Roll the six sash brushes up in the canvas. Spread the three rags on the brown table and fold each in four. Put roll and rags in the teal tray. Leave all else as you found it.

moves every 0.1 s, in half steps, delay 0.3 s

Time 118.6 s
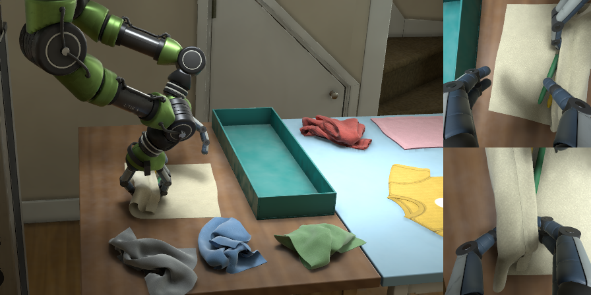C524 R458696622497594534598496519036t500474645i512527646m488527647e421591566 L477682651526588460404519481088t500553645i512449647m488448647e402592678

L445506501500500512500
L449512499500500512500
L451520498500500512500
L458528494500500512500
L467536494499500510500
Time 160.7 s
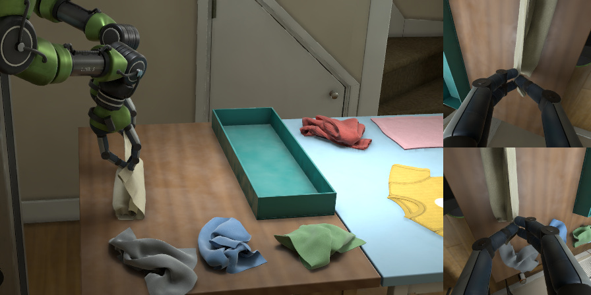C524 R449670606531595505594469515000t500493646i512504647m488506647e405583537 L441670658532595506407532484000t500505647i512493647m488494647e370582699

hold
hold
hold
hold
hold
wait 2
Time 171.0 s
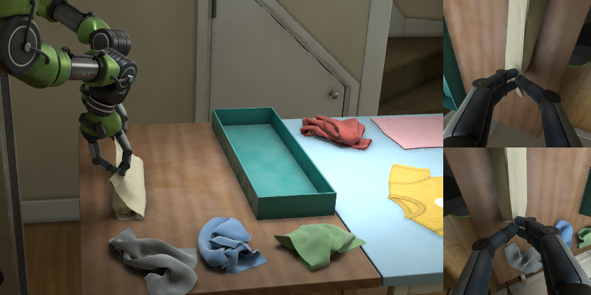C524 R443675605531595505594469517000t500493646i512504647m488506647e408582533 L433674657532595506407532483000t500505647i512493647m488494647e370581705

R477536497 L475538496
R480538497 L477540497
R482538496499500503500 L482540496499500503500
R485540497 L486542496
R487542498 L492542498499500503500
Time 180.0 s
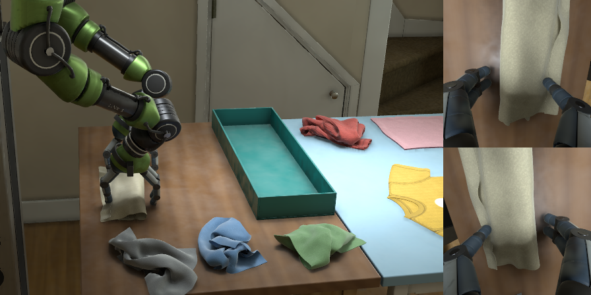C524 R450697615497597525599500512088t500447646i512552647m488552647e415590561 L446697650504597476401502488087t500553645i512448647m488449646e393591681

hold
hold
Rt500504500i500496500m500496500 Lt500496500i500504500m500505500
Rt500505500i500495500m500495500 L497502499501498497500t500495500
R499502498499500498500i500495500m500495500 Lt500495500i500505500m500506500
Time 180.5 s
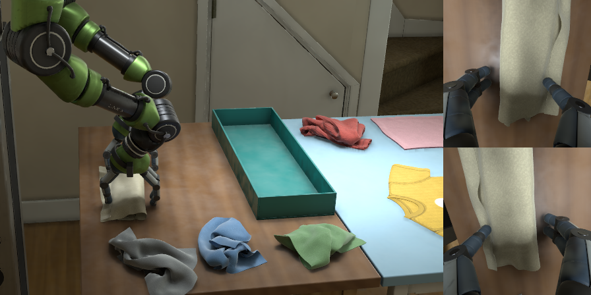C524 R450697615498597525599499512088t500447646i512552647m488552647e415590561 L446697650505597476401502488087t500553645i512448647m488449646e394591681

R499502498501500497500t500505500i500495500m500495500 L498500501501500497500t500495500i500505500m500505500
Rt500505500i500495500m500494500 L500500500t500495500i500505500m500506500
R497502499501500497500t500505500i500495500 L500500500501500497500t500495500i500505500m500505500
Rt500505500i500495500m500494500 Lt500495500i500505500m500505500
Rt500505500i500495500m500494500 L500502500501500497500t500495500i500505500m500505500
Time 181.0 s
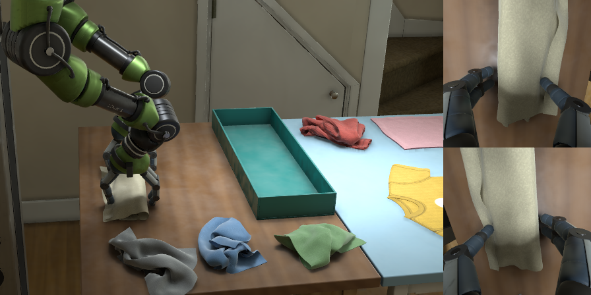C524 R450697615499597525599498512076t500453645i512545647m488547646e414590561 L446697650506597477401503488074t500546645i512455647m488456646e393591681

R500500500501500497500t500505500i500495500 Lt500495500i500505500m500505500
R500502500t500501500m500495500 L500502500500500496500t500495500i500505500m500505500
R500502500501500497500t500499500i500495500m500495500 Lt500495500i500505500m500505500
Ri500495500m500495500 L500502500500500496500t500495500i500505500m500505500
R500502500501500497500i500495500m500495500 Lt500495500i500505500m500505500
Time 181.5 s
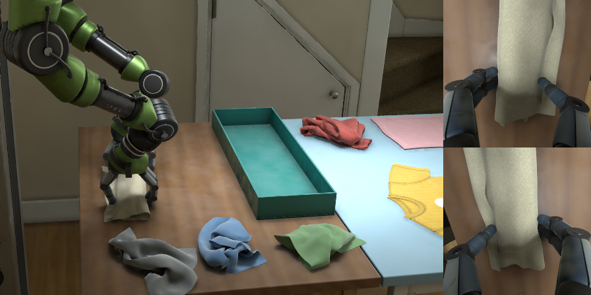C524 R450697615500597525599497512067t500457645i512540647m488542646e414590560 L446697650507597477401504488065t500543645i512461647m488461646e392590681

R500502500500500496500i500495500m500495500 Lt500495500i500505500m500505500
Ri500495500m500495500 L500504500500500496500t500495500i500505500m500505500
R498502501i500495500m500495500 Lt500495500i500505500m500505500
R498502501501500497500i500495500m500495500 L500504500502500495500i500505500m500505500
R498504501500500496500i500495500m500495500 Lt500500501i500505500m500505500
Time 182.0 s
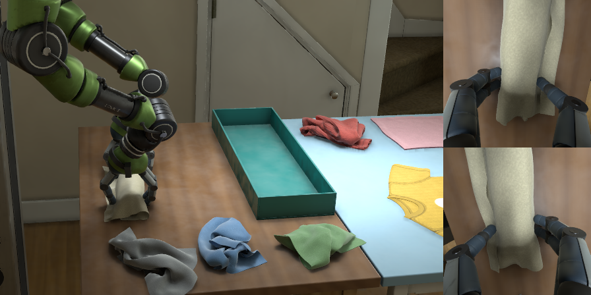C524 R450697615502597525599495512062t500456645i512534647m488535646e413590560 L446697650509597477401506488055t500541645i512469647m488467647e391590681

Ri500495500m500495500 L500504500502500495500i500506500m500505500
R500504500500500496500i500495500m500495500 Li500505500m500505500
R500504500i500494500m500495500 L500506500500500496500i500506500m500505500
R500504500502500495500i500494500m500495500 L500506500500500496500i500506500m500505500
Ri500494499m500495500 Li500506500m500505500
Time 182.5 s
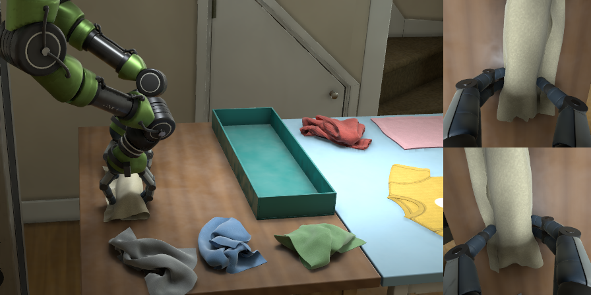C524 R450697615503597525599494512055t500456645i512527647m488529646e413590559 L446696650510597477401508488049t500541645i512476647m488474647e390590682

Ri500494499m500495500 L499506498502500495500i500506500m500505500
Ri500494500m500495500 Li500506499m500505500
Rm500495500 Li500507499m500505500
Ri500495500m500495500 Li500506500m500505500
Ri500494500m500495500 Li500505500m500505500
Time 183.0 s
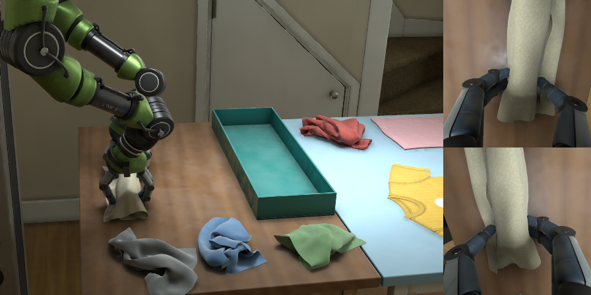C524 R450697615504597525599492512048t500456645i512520646m488522646e412590559 L446696650511597477401509488042t500541646i512484647m488481647e390590682

Rm500495500 Li500506500m500505500
Ri500494500m500495500 Li500506500m500505500
Ri500494500m500495500 Li500500499m500505500
Ri500494500m500495500 Lm500505500
Ri500494500m500495500 Lm500506500
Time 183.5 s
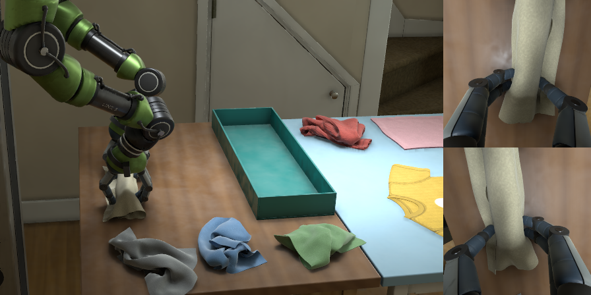C524 R450697615504597525599492512042t500455645i512513647m488515647e412590559 L446696650511597478401509488034t500541646i512491647m488488647e390590682

Ri500493499m500494499 Lt500498500i500502500m500502499
Ri500492499m500493500 Lt500494500i500506499m500504498
Ri500497499 Lt500489498i500508497m500507496
Rm500493499 Lt500487498i500508497m500509496
Rt500501501m500492499
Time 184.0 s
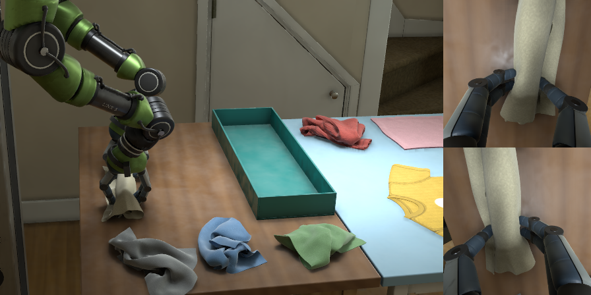C524 R450696615505597525599492512039t500454645i512508648m488510648e412590559 L446696650511597478401509488033t500541645i512492646m488491647e390590682

Rt500504500i500495498m500494497 Lt500489499i500505498m500508497
Rt500509500i500492497m500491496 Li500506498
Rt500513499i500490496m500489495
R497506499t500513499i500491496
Rt500509500i500494498m500494498 Lt500491499i500505499m500507498
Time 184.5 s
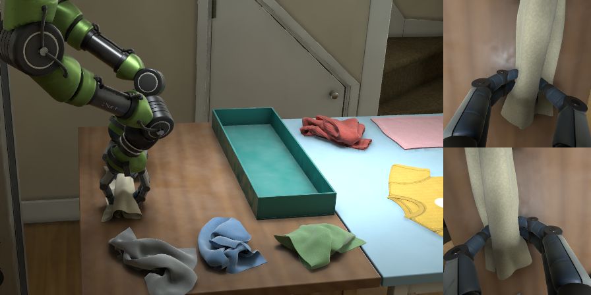C524 R450696615505597525599492512036t500454645i512506647m488508647e412590558 L446697650512597477401509488026t500537644i512496645m488493646e389590682

Rt500509499i500494498m500494498
Rt500509500i500493498m500494498 Lt500492499i500505498m500506498
Rt500510499i500492497m500493497 Lt500491499i500505498
Ri500491497m500493498 Lm500506498
Rt500511499 Lm500506498
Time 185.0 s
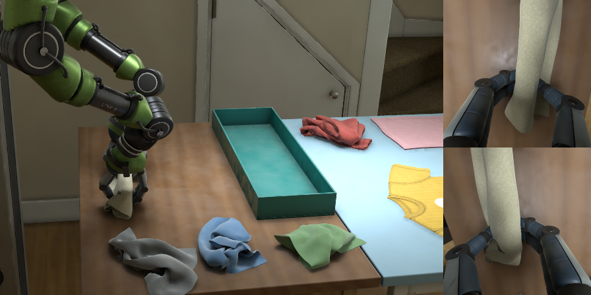C524 R450697615505597525599492512026t500459645i512502646m488502645e412590558 L446697650512597478401510488017t500532644i512499645m488497645e389590682

Li500505499m500507498
Ri500491496m500492497
Lt500491499
Rt500512499 Li500505498
Ri500490495 Lm500506498
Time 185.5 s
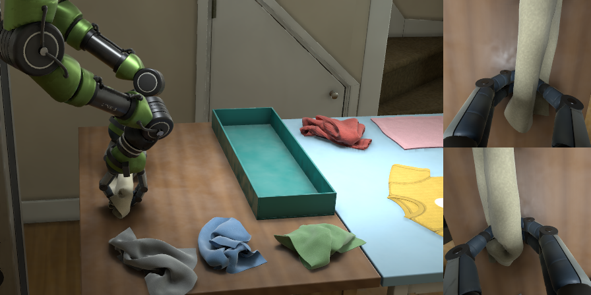C524 R450697615505597525599492512026t500459645i512502647m488501646e412590558 L446697650513597478401510488014t500531644i512501645m488499645e389590682

R499502498 L501502502i500506498m500507498
R499498498 L501498502t500491499
R501494497 L499494503t500491498
R501490497i500490496m500492496 L498490501t500491498i500506498m500507497
R499488498t500509500i500492497m500493497 L497486499t500495499i500503499m500505498
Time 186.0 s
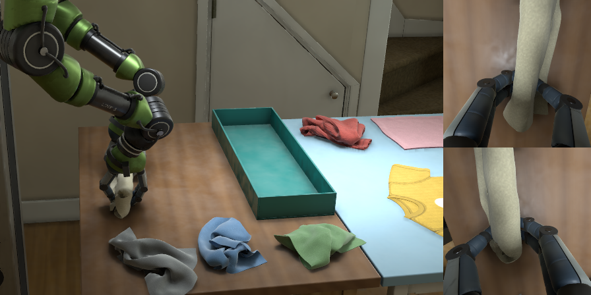C524 R450696615505597525599492512024t500460645i512501647m488501646e412590558 L446697650513597477401510488011t500530645i512503645m488501645e389590682

R500486500 L497486499t500498501i500501500m500502500
R498486501t500503500i500495498m500499500 L498486501t500498500
R500484500 L500484500
R498478501t500502500 L500478500499500498500
R499472503501500497500i500496498 L500472500
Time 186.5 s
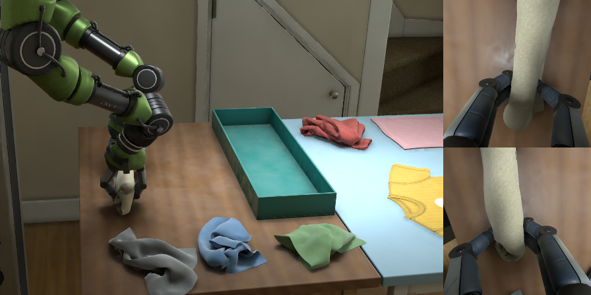C524 R450694615506597525599491512016t500465645i512500647m488496644e411589557 L446694650513597478401510488009t500528645i512502646m488503646e387590683

R500468504t500503500 L499466503501500497500
R500464504501500497500 L498464505501500497500t500496499i500503498m500501499
R499464507501500497500t500505500i500495498m500499500 L499464507t500495499i500504498m500502499
R500464509501500497500t500506499i500494497m500498499 L499466510501498497500t500494499i500505497m500503498
R502468512501498497500t500507499i500493497m500497499 L500468512t500493498i500506497m500503498
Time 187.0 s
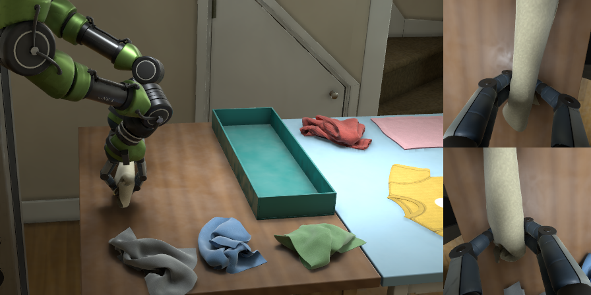C524 R450689615507596525599490512017t500465645i512500647m488496645e408589555 L446688651514596478401512488008t500527645i512501646m488504645e384589683

R503468517501498497500t500508499i500492496m500497499 L502468515500498496500t500492498i500507496m500504498
R502470520501498497500t500508498m500497498 L502470520
R504472523501498497500i500492496 L501472522i500507497
R503476521t500507499 L500478521501500497500m500501499
R504482519501498497500 L501484518
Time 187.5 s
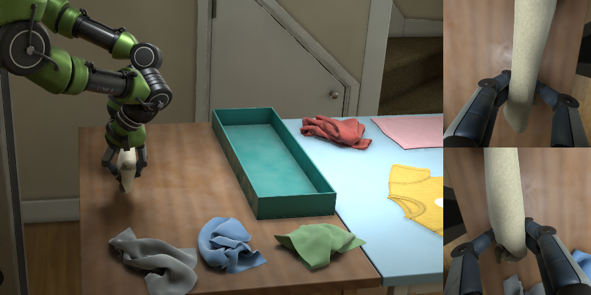C524 R451680618509596526598487513012t500468645i512500647m488494644e407588552 L446680654517596478402514486002t500523644i512502645m488507643e378587683

R502490512 L501490513
hold
R499498503 Lt500496499
hold
hold
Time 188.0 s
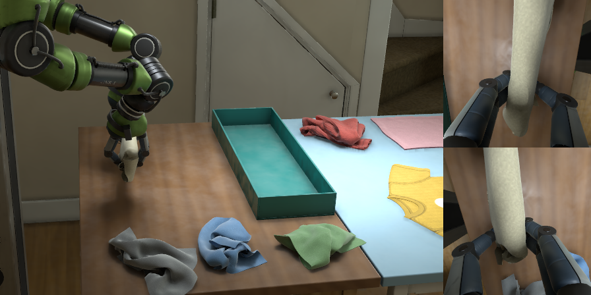C524 R452677622510596526598486513010t500470644i512499646m488494643e408588552 L446677657518596478402515486000t500522643i512503645m488507643e375587682

hold
hold
hold
hold
hold
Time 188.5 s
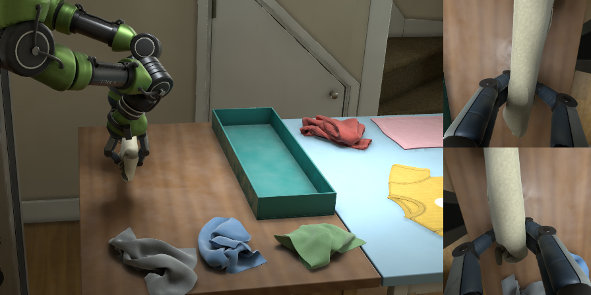C524 R451677622510596526598486513009t500470644i512499646m488494643e409588552 L446677658518596478402515486000t500521643i512503645m488507643e375587682

hold
hold
hold
hold
hold
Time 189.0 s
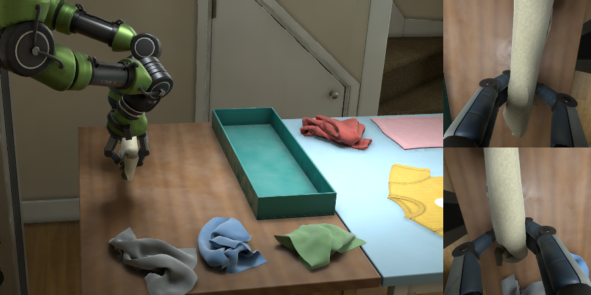C524 R451677622510596526598486513009t500471644i512499646m488494643e409588552 L446677658518596478402515486000t500521643i512503645m488507643e375587682

hold
hold
hold
hold
hold
